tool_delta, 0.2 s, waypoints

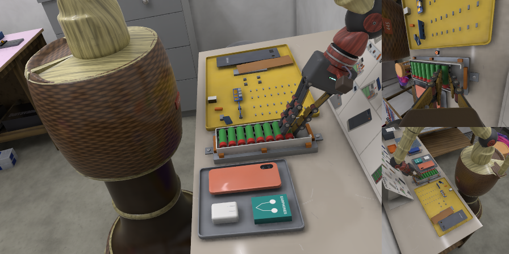R 141 506 649, -54 84 1, 84 54 -3, 17. Camera 1314, -11 58 81, 98 19 0

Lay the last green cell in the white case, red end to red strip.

R500500501500500500515
